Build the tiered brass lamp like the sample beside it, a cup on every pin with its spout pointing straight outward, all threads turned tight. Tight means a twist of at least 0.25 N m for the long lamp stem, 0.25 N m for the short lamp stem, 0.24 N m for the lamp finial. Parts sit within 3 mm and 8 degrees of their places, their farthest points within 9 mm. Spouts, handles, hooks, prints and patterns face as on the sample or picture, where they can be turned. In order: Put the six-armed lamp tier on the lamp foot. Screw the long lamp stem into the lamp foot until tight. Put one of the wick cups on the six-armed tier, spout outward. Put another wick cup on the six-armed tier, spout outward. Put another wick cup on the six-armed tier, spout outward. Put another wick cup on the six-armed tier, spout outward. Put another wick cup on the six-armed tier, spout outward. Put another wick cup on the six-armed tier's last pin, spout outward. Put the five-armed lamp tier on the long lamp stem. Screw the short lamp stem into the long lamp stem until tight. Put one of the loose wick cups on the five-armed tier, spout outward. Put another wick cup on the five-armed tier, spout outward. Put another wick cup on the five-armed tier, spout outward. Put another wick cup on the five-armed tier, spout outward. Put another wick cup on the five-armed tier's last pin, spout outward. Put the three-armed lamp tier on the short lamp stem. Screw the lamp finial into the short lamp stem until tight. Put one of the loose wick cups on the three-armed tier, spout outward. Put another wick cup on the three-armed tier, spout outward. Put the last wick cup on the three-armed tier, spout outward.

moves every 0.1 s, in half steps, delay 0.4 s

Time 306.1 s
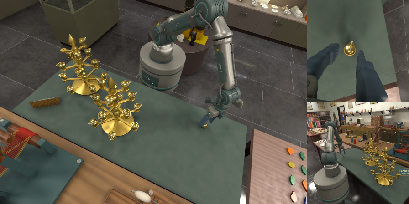C554 R605709368501600502590498544050e570578428

R499498502500502500500
R497504501
R496518500
R494532499497500501500
R496544500
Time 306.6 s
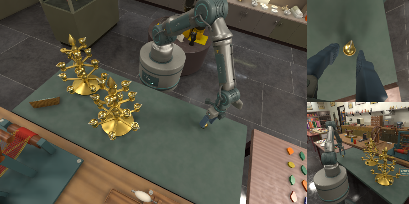C554 R605710368502600502590497544050e570579427

R496542503498500499494
R497528501
R496512500500500500500
hold
hold
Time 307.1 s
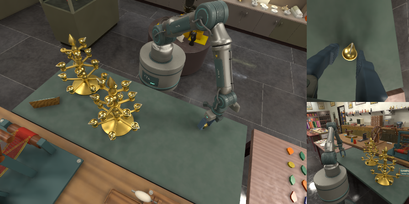C554 R604717367502600501590498544050e571582424

hold
R498496504500500500489
hold
hold
hold
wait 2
